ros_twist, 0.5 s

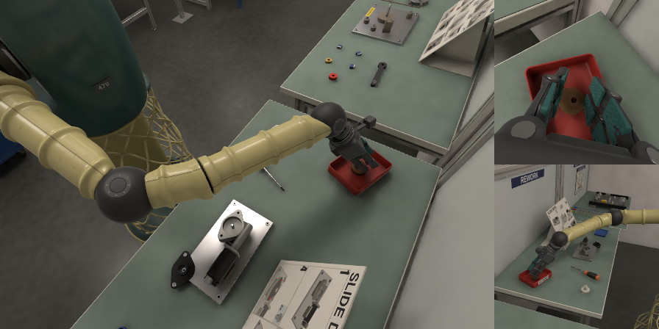R 843 410 56, 42 44 -79, 74 -68 1, 36. Camera 960 -134 746, -44 36 -83, 71 70 -8

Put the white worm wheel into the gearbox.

twist: {linear: {x: -0.107, y: -0.017, z: 0.113}, angular: {x: 0.00, y: 0.00, z: 0.09}}
gripper: {position: 0.036}
